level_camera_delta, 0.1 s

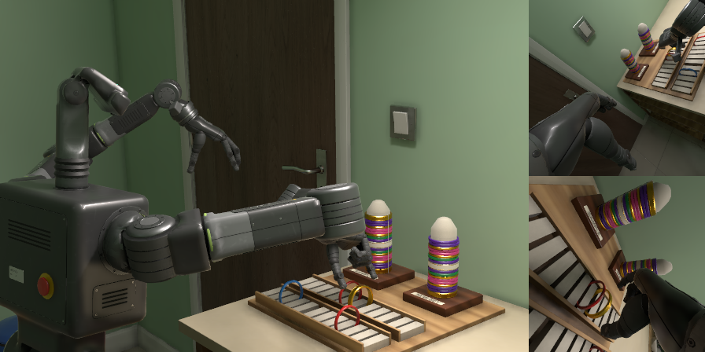R 191 596 1561, 32 84 -44, 81 0 59, 52, tips 15 1 124, 15 92 125, 7 44 74, -10 40 66, -22 39 60. L -145 397 1868, 0 100 0, -99 0 -11, 96, tips 15 12 123, 21 -106 124, 4 -106 125, -13 -107 122, -28 -104 102. Base. Camera 691, -1 22 98, 100 3 0

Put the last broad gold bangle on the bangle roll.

R500506500500500500501t500500500i500500500m500500500r500500500l500500500 B500500500
